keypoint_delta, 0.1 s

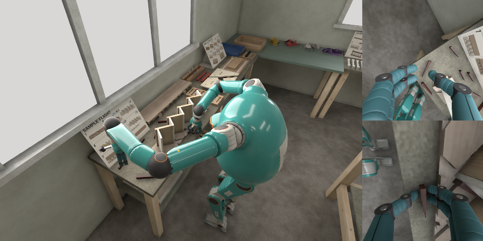R 90 1044 1085, -9 98 19, -85 -17 49, 18, tips 0 -18 145, 12 17 147, -12 17 147. L -300 812 640, 0 100 -1, -38 1 93, 22, tips 0 20 145, 12 -19 146, -12 -19 146. Base. Camera 1064, 0 65 76, 100 1 0

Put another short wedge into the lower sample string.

R500501501493499503505501497t500504500i500495500m500495500 L500500500498499505501499496t500500500i500500500m500500500 B500500500
